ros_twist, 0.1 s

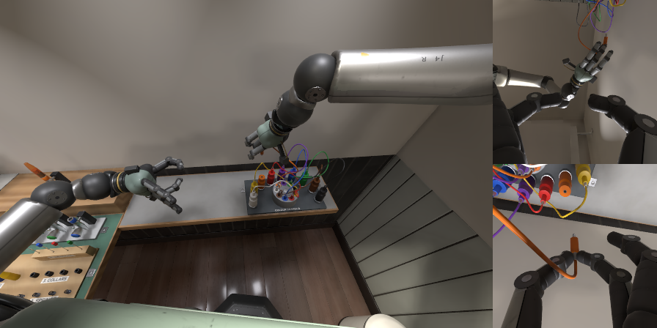R 582 -13 1134, 45 23 -87, -46 89 0, 2, tips 0 -10 145, 23 49 147, 0 9 146, -23 41 146. L 431 215 1144, 23 -97 5, 97 23 4, 30, tips 0 25 129, 23 -101 131, 0 -23 130, -23 -100 132. Base. Camera 134 9 1513, 69 6 -72, 8 -100 0

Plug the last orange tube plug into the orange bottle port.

right_twist: {linear: {x: 0.030, y: -0.041, z: -0.067}, angular: {x: -0.03, y: 0.00, z: -0.96}}
right_gripper: {position: 0.000}
right_thumb: {thumb_x: 0.000, thumb_y: 0.000, thumb_z: 0.000}
right_index: {index_x: 0.000, index_y: 0.000, index_z: 0.000}
right_middle: {middle_x: 0.000, middle_y: 0.000, middle_z: 0.000}
right_ring: {ring_x: 0.000, ring_y: 0.000, ring_z: 0.000}
left_twist: {linear: {x: 0.000, y: -0.001, z: 0.003}, angular: {x: 0.00, y: 0.00, z: 0.00}}
left_gripper: {position: 0.030}
left_thumb: {thumb_x: 0.000, thumb_y: 0.000, thumb_z: 0.000}
left_index: {index_x: 0.000, index_y: 0.000, index_z: 0.000}
left_middle: {middle_x: 0.000, middle_y: 0.000, middle_z: 0.000}
left_ring: {ring_x: 0.000, ring_y: 0.000, ring_z: 0.000}
cmd_vel: {linear: {x: 0.000, y: 0.000}, angular: {z: 0.00}}
